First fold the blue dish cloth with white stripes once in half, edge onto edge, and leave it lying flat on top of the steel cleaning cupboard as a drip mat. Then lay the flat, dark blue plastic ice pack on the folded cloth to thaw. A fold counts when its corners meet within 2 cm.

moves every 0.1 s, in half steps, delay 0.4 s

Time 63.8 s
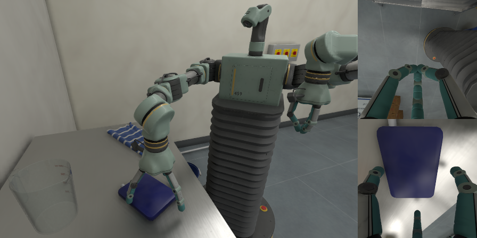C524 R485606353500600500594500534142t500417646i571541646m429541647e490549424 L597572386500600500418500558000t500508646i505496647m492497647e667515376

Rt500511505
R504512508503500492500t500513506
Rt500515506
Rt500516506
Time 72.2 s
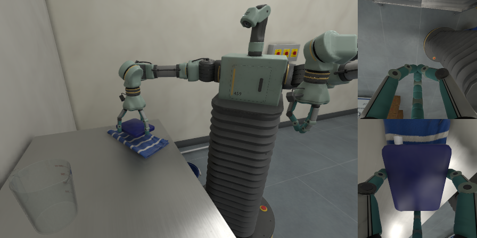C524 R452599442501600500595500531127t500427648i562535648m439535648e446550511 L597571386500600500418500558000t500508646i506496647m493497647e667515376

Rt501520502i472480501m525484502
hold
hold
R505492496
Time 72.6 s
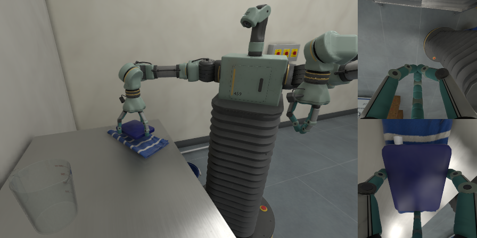C524 R452600442501600500595499531127t500427648i562535648m439535648e446550511 L597572386500600500418500558000t500508646i506496647m493497647e667515376

hold
hold
hold
hold
R503506502
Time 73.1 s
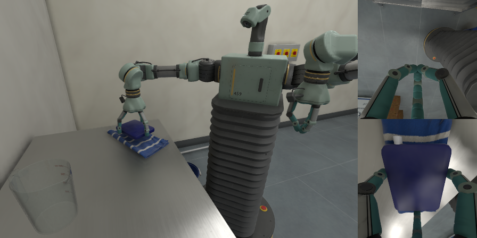C524 R452599441501600500595499531127t500427648i562534648m439534648e446550511 L597571386500600500418500558000t500508646i506496647m493497647e667515376

R503518502
R503528502t501521503i473480501m524484502
R504532501
R503528500
R504524501
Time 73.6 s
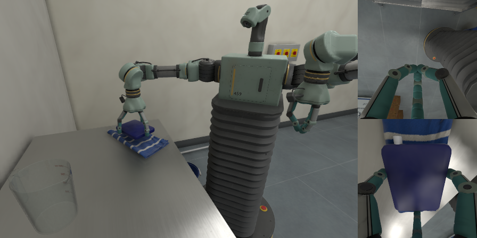C524 R452600441501600500595499531127t500427648i562534648m439534648e446550511 L597571386500600500418500558000t500508646i506496647m493497647e667515376

R502518501
R503516502
Rt500524502i468484500m530484500
hold
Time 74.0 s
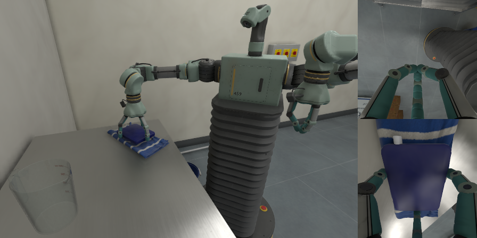C524 R453606441501600500595499531127t500427648i562534648m439534648e446552511 L597571386500600500418500558000t500508646i506496647m493497647e667515376

hold
hold
R503496500
hold
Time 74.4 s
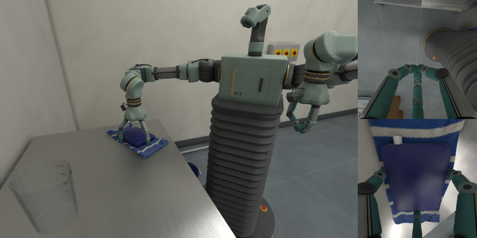C524 R453609441501600500595499531127t500427648i562534648m439534648e446553511 L597571386500600500418500558000t500508646i506496647m493497647e667515376

R503498502
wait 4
R502498501t500520502i473483501m526485501
R502496501t500509502i487492503m512493503
R503490500t500496500i504501501m496502500
R503480500t500492499i509505499m491506499
R503462500i510505498m490506498
R503442502t500495499m493504498 Lt500495498
R503418502i502501500m498501500
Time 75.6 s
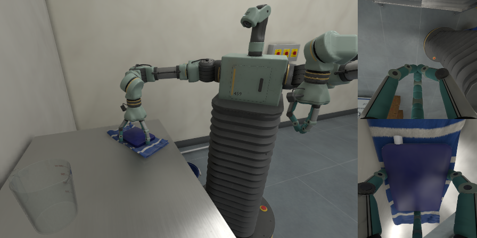C524 R453610441501600500595499531127t500427647i561536647m439535648e446553511 L597571386500600500418500558000t500508646i506496647m493497647e667515376

R502400504
R498388513m501500500 Lt500496498
R495386528t500501500
R491392548
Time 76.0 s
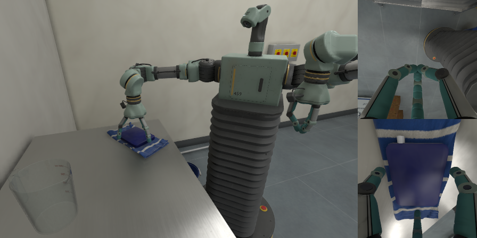C524 R453603441500600500595500531142t500419646i571541646m429541646e446551511 L597571386500600500418500558000t500507646i506496647m493497647e667515376

R488404562
R487424567
R489444561
R494468540
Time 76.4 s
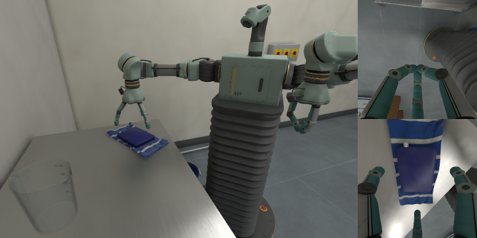C524 R452585444500600500595500531142t500419646i570541647m430541647e446544512 L597572386500600500418500558000t500507647i506495647m493497647e667515376

hold
R501494506
hold
hold
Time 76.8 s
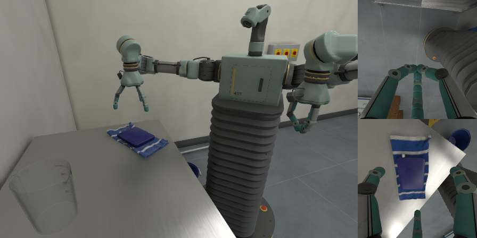C524 R450574453500600500595500531142t500419646i570541647m430541647e447541519 L597571386500600500418500558000t500507647i506495647m493497647e667515376

hold
Lt500499499i498501498m502501498
Lt500513501i510494501m490495500
Lt500527501i523486501m477487501
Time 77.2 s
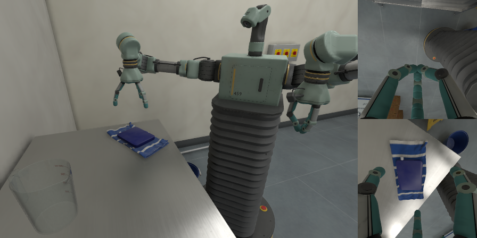C524 R449572455500600500595500531142t500419646i570541647m430541647e448540520 L597572386500600500418500558000t500507647i506495647m493497647e667515376

Lt500529500i527484500m474485500
Lm481489500
Li510495499m491494499
hold
hold
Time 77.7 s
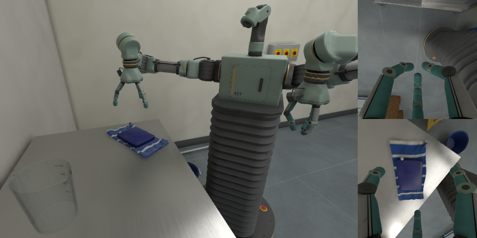C524 R449572455500600500595500531142t500419646i570541647m430541647e448540520 L597571386500600500418500558042t500531648i523485648m475487647e667515376

hold
Lt500499500
Li500501500m501500500
hold
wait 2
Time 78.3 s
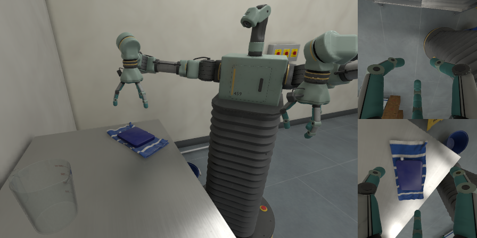C524 R449572455500600500595500531142t500419646i570541647m430541647e448540520 L597571386500600500418500558061t500538647i533481647m467481646e667515376

hold
L506498499
L507498500
hold
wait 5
